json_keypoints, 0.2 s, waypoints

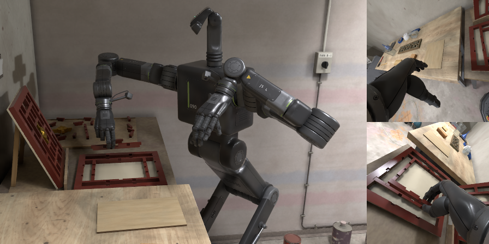R 370 -211 933, -6 -2 -100, 56 82 -6, 7, tips 15 35 124, 23 57 125, 6 57 125, -10 42 56, -22 41 51. L 337 254 1081, 0 0 -100, -100 0 0, 96, tips 15 12 123, 21 -106 124, 4 -106 125, -13 -107 122, -28 -104 102. Base. Camera 1240 1021 1497, -69 -66 -30, -70 72 2
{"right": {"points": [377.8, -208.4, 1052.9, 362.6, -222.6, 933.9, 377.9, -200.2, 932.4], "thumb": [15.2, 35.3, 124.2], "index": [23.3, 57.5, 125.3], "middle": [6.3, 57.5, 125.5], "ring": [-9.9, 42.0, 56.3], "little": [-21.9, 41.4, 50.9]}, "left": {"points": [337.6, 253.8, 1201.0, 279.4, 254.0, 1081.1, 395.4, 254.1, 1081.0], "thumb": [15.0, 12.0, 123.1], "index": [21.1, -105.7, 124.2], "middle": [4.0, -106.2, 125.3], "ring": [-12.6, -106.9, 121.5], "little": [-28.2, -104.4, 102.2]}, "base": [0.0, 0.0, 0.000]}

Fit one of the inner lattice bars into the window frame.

{"right": {"points": [396.3, -166.1, 1035.0, 382.5, -177.1, 915.9, 393.8, -160.6, 914.8], "thumb": [16.3, 49.2, 119.6], "index": [21.9, 49.8, 122.6], "middle": [6.1, 50.1, 122.1], "ring": [-10.0, 41.8, 56.8], "little": [-21.5, 41.5, 50.9]}, "left": {"points": [338.3, 254.3, 1200.8, 280.1, 254.5, 1080.9, 396.1, 254.6, 1080.8]}, "base": [0.1, 0.0, 0.000]}
